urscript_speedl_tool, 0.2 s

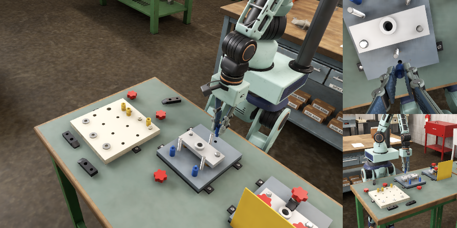R 195 587 644, 0 100 0, -67 0 74, 17. Base. Camera 1543, 4 65 76, 100 -7 0

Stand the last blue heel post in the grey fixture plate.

speedl(in_tool([0.001, 0.000, 0.042, 0.00, 0.00, 0.00]), a=5)
rq_move(255)
set_base([0.000, 0.000, 0.00])
